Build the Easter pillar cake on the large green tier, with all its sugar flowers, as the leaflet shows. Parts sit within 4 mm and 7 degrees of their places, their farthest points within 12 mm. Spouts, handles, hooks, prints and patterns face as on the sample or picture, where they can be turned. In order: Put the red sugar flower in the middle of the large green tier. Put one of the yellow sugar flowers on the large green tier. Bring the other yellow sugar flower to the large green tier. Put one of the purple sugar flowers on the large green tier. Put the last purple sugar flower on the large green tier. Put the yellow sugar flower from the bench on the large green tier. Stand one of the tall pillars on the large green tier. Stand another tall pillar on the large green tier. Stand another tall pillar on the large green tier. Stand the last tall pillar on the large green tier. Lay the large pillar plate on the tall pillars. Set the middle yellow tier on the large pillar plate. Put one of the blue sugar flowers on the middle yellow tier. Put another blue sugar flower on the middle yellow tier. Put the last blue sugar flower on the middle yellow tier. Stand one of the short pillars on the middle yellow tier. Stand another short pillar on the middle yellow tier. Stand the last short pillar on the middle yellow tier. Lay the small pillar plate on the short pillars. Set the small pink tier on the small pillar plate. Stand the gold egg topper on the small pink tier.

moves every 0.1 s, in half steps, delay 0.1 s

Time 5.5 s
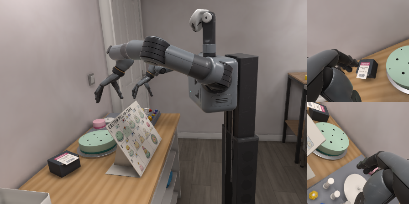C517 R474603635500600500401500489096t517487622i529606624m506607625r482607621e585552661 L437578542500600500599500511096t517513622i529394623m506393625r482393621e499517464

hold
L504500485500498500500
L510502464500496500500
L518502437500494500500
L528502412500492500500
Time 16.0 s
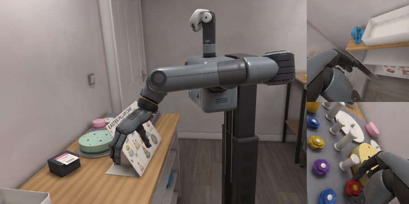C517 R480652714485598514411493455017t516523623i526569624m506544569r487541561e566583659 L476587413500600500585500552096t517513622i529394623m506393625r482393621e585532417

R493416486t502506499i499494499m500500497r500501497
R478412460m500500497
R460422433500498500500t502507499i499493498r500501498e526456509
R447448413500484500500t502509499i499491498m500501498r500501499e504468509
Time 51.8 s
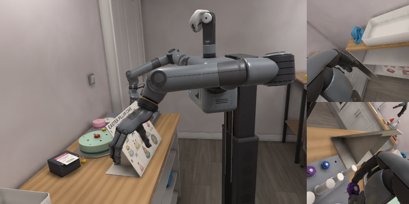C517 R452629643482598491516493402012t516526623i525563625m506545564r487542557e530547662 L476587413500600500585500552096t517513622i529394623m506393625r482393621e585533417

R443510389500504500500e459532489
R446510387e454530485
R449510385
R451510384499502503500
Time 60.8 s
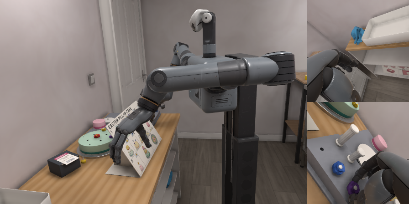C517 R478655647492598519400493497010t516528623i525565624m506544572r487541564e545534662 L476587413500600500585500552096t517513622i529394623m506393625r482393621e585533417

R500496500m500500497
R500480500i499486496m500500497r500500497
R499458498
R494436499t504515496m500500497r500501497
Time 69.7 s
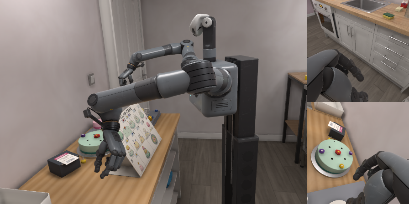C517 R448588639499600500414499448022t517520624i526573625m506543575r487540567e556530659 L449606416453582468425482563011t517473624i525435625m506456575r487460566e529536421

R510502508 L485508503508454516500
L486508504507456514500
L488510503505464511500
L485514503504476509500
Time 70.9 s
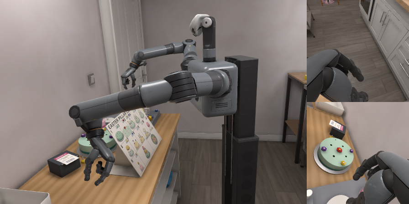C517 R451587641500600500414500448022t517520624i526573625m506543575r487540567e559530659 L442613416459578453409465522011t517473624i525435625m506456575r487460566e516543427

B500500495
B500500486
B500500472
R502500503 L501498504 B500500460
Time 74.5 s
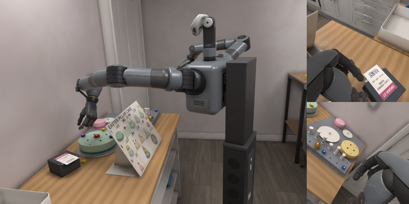C517 R552587700500600500402500519022t517520624i526573625m506543575r487540567e643530641 L394613540438578493447465577011t517473624i525435625m506456575r487460566e457543498

hold
hold
hold
hold
hold
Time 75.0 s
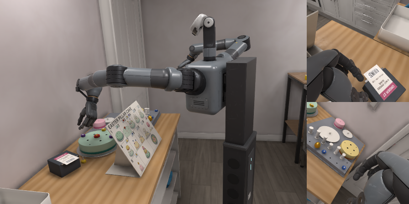C517 R552587700500600500402500519022t517520624i526573625m506543575r487540567e643530641 L394613540438578493447465577011t517473624i525435625m506456575r487460566e457543498

L502518499
L502540499
L504568499501500497500
L504588501501500496500
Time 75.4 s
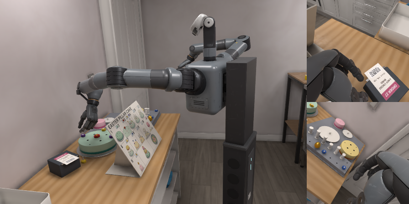C517 R552587700500600500402500519022t517520624i526573625m506543575r487540567e643530641 L394618540438578493447465577011t517473624i525435625m506456575r487460566e457545498

L506600500501500496500
L506600500
L506586500501502497500
L504566501
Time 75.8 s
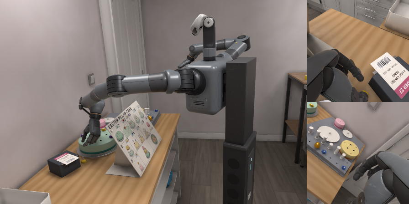C517 R552587700500600500402500519022t517520624i526573625m506543575r487540567e643530641 L396640540440580493446466577011t517473624i525435625m506456575r487460566e455555502

L504550499501500497500
L502538499
L500520500
L500506500
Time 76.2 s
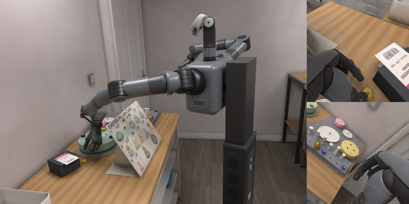C517 R552587700500600500402500519022t517520624i526573625m506543575r487540567e643530641 L396650540441581493445467577011t517473624i525435625m506456575r487460566e455562505

hold
hold
L496512499
L489524499
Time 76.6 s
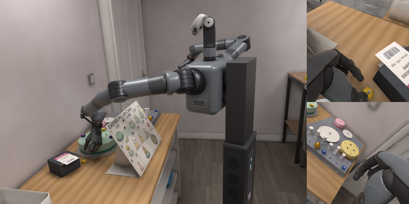C517 R552587700500600500402500519022t517520624i526573625m506543575r487540567e643530641 L396651540441581493446467577011t517473624i525435625m506456575r487460566e455562506

L487530498
L487528498
L489522498
L491520499
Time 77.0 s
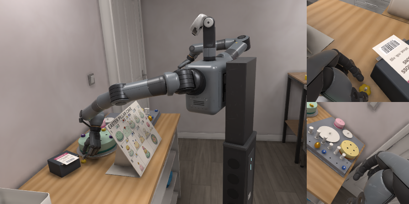C517 R552587700500600500402500519022t517520624i526573625m506543575r487540567e643530641 L393657540441581493445467577011t517473624i525435625m506456575r487460566e456566509

L491518499
L491516499
L493510498
hold
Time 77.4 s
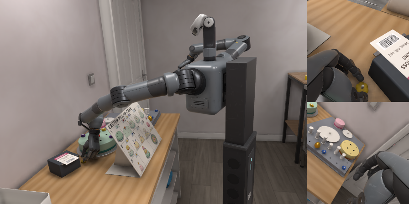C517 R552587700500600500402500519022t517520624i526573625m506543575r487540567e643530641 L391661539441581493446467577011t517473624i525435625m506456575r487460566e456570511

hold
hold
Lt500494500i500505500
hold
Lt500494500i500506500
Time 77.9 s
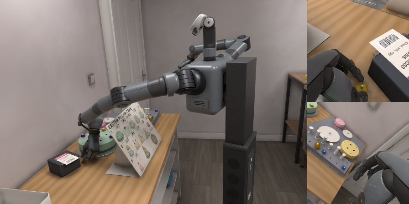C517 R552587700500600500402500519022t517520624i526573625m506543575r487540567e643530641 L391661539441581493446467577007t517471624i525437625m506456575r487460566e456570512

Lt500494500i500506500
Lt500495500i500506500
Lt499495500i499506500
Lt499498500i499507500
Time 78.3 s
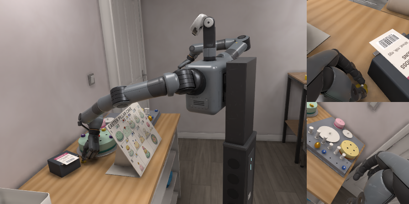C517 R552587700500600500402500519022t517520624i526573625m506543575r487540567e643530641 L391661539441581493446467577000t517464624i524443625m506456575r487460566e456570511

Lt500496498i500504498
Lt501492497i499507497m500500497r500499498
Lt502493497i500504497r500500497
Lt501495499m500500497
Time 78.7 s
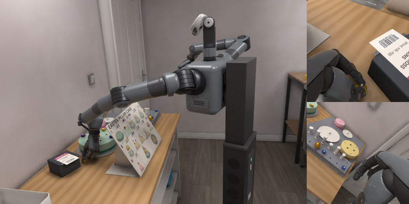C517 R552587700500600500402500519022t517520624i526573625m506543575r487540567e643530641 L391661539441581493446467577000t516463623i524446625m506456573r487460565e456570511

Lt501496499m500500497r500500497
Lm500500497
Lm500500497r500499498
hold
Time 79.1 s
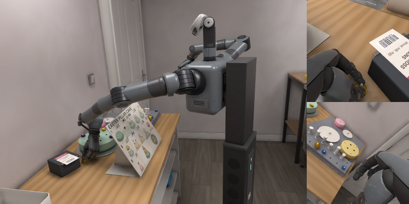C517 R552587700500600500402500519022t517520624i526573625m506543575r487540567e643530641 L391661539441581493446467577000t516462623i524445624m506456569r487460562e456570512

hold
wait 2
L500486500
L500470500
L500464500
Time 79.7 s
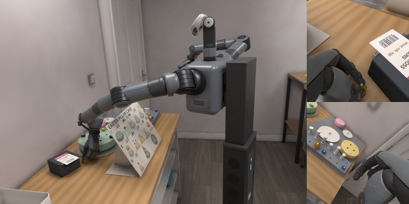C517 R552587700500600500402500519022t517520624i526573625m506543575r487540567e643530641 L391660539441581493446467577000t516462623i524445624m506456568r487459561e456569511

L500468500
L500480500
L498492501498500501500
hold
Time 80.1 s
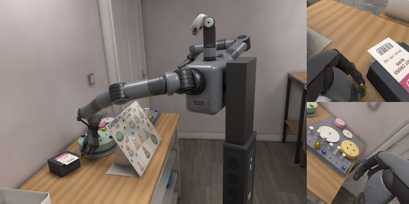C517 R552587700500600500402500519022t517520624i526573625m506543575r487540567e643530641 L391654539441581493446467577000t516462623i524445624m506456568r487459561e456565509

hold
L502480499
L502458499
L501440496
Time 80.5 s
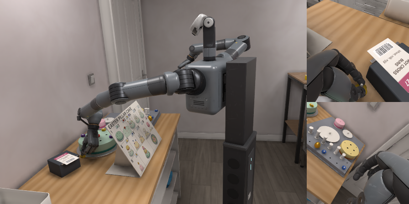C517 R552587700500600500402500519022t517520624i526573625m506543575r487540567e643530641 L391652539441580493446467577000t516462623i524445624m506456568r487459561e455564508

L505436490
L511444475
L514460461504498499500t502495499i500505499m500500499r500499499
L511480463515486493500
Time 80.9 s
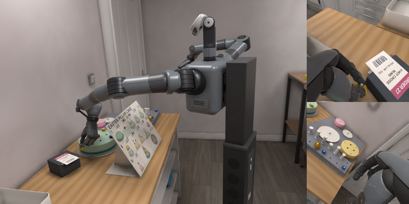C517 R552587700500600500402500519022t517520624i526573625m506543575r487540567e643530641 L393638536441580493446467577000t516462623i524445624m506456568r487459561e456554498

L506492475526474489500t502496499i500504499
L505498477532468487500
L506500475535468486500
L509502471537466485500
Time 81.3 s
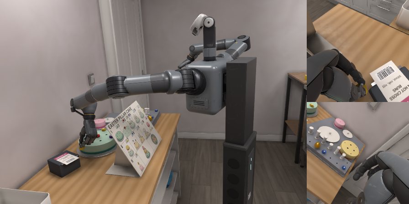C517 R552587700500600500402500519022t517520624i526573625m506543575r487540567e643530641 L394636530447585498432459561000t517462623i524445625m506456568r487458560e457554492

L510504467535466486500t501494498i500506498r500500499
L512506460535468486500t501493498i500507497m500499498r500500498
L515510457537468485500i499508497r500500497
L517510456535466486500t501492497i499509496m500500497r500499498
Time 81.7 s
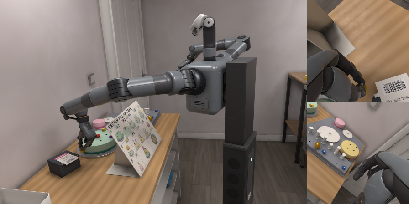C517 R552587700500600500402500519022t517520624i526573625m506543575r487540567e643530641 L397637524456589509416455530000t517462623i524445625m506456567r487458560e461555480

L518510454535466486500t502491497i499510496m500500498r500499498
L519510456536468488500t502492498i500508497
L521512455536468488500t502491497i499509496m500499499
L521512457537468485500
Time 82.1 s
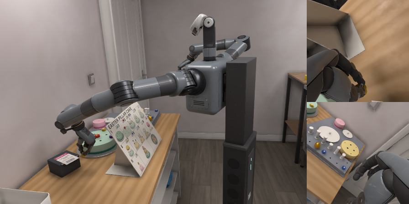C517 R552587700500600500402500519022t517520624i526573625m506543575r487540567e643530641 L401639515461589523408461495000t516462623i524446625m506456564r486457557e467556468

L521512457537466485500e530494463
L522514459535466486500
L524512458535466486500
L526512459536468488500
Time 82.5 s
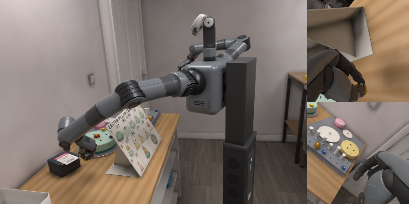C517 R552587700500600500402500519022t517520624i526573625m506543575r487540567e643530641 L406642506463585537410476463000t516461623i524446624m506455564r486457557e473555460

L527512461536468488500
L525512462535466486500
L527512461535466486500
L537516454530472490500
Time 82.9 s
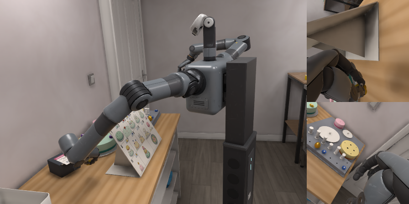C517 R552587700500600500402500519022t517520624i526573625m506543575r487540567e643530641 L411644498460578549421499438000t516461623i524446624m506455564r486457557e479555454

L548518443525476492500
L565522429521480493500t503493498i499508497
L581528420519484494500t503492498i499509497
L591530420517484494500t503495499i500506498
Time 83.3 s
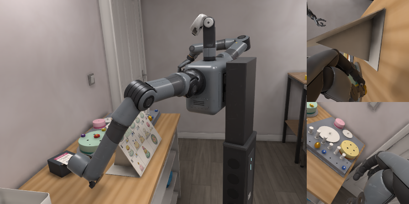C517 R552587700500600500402500519022t517520624i526573625m506543575r487540567e643530641 L422648486456571555435518426000t516461623i524446624m506455564r486457557e484554450

L595530425517484494500t502496499i500505498m500501501r500500501
L591528433517486494500t502497499i500504499r500501501
L584526442515488493500t501496499i499505499m500501502r500501502
L564520457511490494500t501495498i499506498
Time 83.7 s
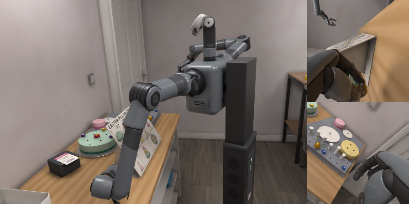C517 R552587700500600500402500519022t517520624i526573625m506543575r487540567e643530641 L441654469452565559446531422000t517462623i524445625m506456564r486457557e488555446

L544518473508492497500t501496499i500505498m500500502
L528522482504496499500r500500501e499524498
L519522487
L509514495i500504499m500500501
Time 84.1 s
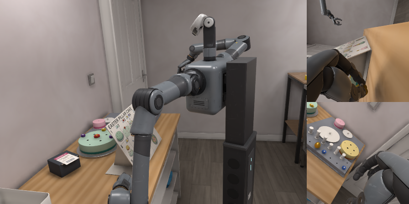C517 R552587700500600500402500519022t517520624i526573625m506543575r487540567e643530641 L452658462450563560451537421000t517463623i524446625m506456566r487458559e490559445

hold
hold
hold
L498502501
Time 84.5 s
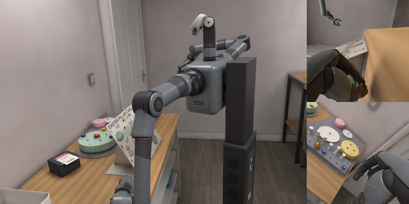C517 R552587700500600500402500519022t517520624i526573625m506543575r487540567e643530641 L453660461450563560451537421000t517462623i524445625m506456567r487458559e490561445

L498506501
L500510500
L500510500
L500510500
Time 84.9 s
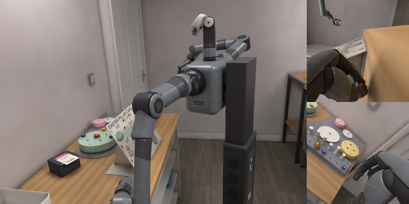C517 R552587700500600500402500519022t517520624i526573625m506543575r487540567e643530641 L453662461450563560451537421000t517462623i524445625m506456567r487458559e490562445

L500508500
L501506502
L501504502
L500504500
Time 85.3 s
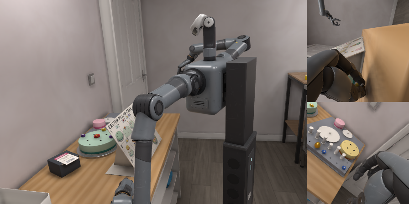C517 R552587700500600500402500519022t517520624i526573625m506543575r487540567e643530641 L453663461450563560451537421000t517462623i524445625m506456567r487458559e490564445

L500506500
L500506500t501495499i499506498
L500500500t502494498i499508497m500500499
Lm500500498r500500499
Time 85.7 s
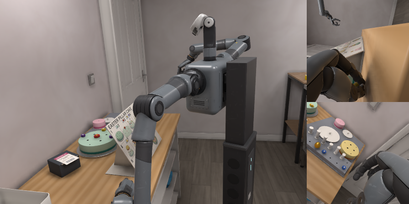C517 R552587700500600500402500519022t517520624i526573625m506543575r487540567e643530641 L453664461450563560451537421000t516461623i524445625m506456567r487458559e490565445

Lt502493498i499508497r500500498
Lt502493498m500499498
hold
hold
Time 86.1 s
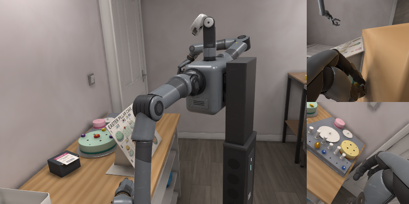C517 R552587700500600500402500519022t517520624i526573625m506543575r487540567e643530641 L453664461450563560451537421000t516462623i524446625m506455565r487458558e490564445

Lt502496499i500505498
Lt500499500i500501500
Lt500501500i500499500
Lt500502500i500498500
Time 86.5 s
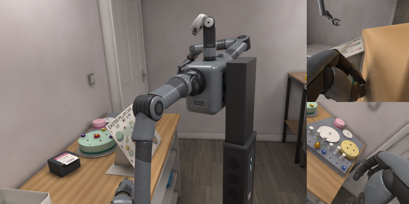C517 R552587700500600500402500519022t517520624i526573625m506543575r487540567e643530641 L453664461450563560451537421000t516462623i524445625m506455565r487458557e490564445

Lt500502500i500498500
Lt500503500i500498500
Lt501507500i501494500m500501503r500501503
Lt501509500m500501507r500501505
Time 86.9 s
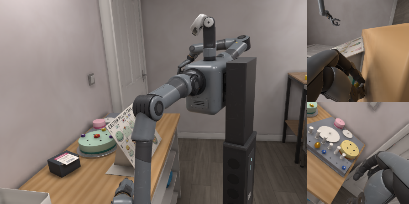C517 R552587700500600500402500519022t517520624i526573625m506543575r487540567e643530641 L453664461450563560451537421000t516463623i524442625m506455565r487458557e490564445

Lt502510501m500501508r500502506
Lt502509501i500499500r500501506
Lt502508502m500500504
Lt502508502r500500503
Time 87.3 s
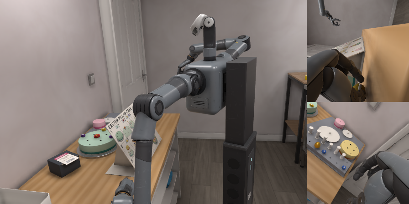C517 R553587700500600500402500519022t517520624i526573625m506543575r487540567e643530641 L453663461450562560451537421005t516468622i525438625m506456573r487460564e490564445

Lt502513502i500495500
Lt503521501i501489500m500500501
Lt503523500
Lt504523500
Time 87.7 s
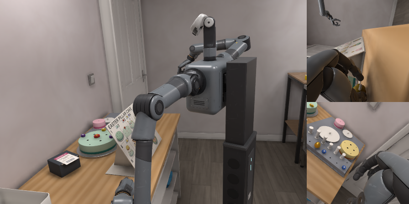C517 R553587700500600500402500519022t517520624i526573625m506543575r487540567e643530641 L453663461450562560451537421013t515474623i525431625m506456575r487460566e490564445

Lt505520500
Lt506518501
Lt506517501
Lt507517502
L498504494
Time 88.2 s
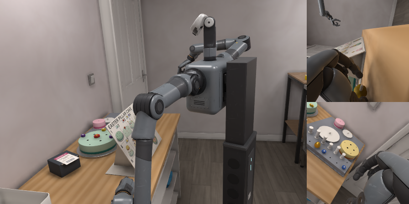C517 R553588701500600500402500519022t517520624i526573625m506543575r487540567e643530641 L453662462450562560451536421023t515481622i526427625m506456575r487460566e490563445

L501494489t508516502
L504486488
L507482489498500494500
L506478492492502490500t504504500
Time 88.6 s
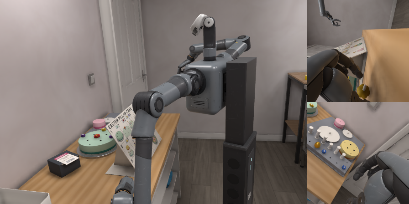C517 R552588700500600500402500519022t517520624i526573625m506543575r487540567e643530641 L454660460450563560451536421033t519491624i526427625m506456575r487460566e490561445

L501472497484504484500t499494500
L498466501478504478500t495487500
L496464501471506472500t495486500
L496466501471506472500
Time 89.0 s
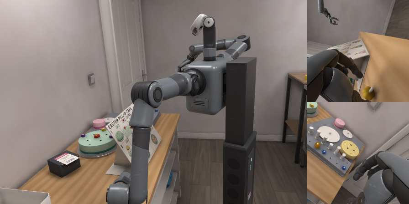C517 R552587700500600500402500519022t517520624i526573625m506543575r487540567e643530641 L455655459459574553453533418032t521491624i526427625m506456575r487460566e490550446

L498474501480504479500
L498484501487502487500
hold
hold
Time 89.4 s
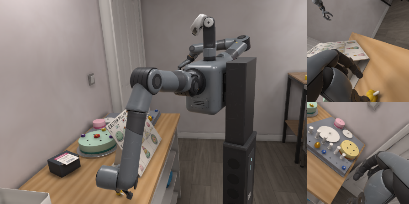C517 R552587700500600500402500519022t517520624i526573625m506543575r487540567e643530641 L455650459473587540455526414023t518481624i526427625m506456575r487460566e490540448

hold
L497506497491496499500
L492512494482490498500
L485518492472486499500
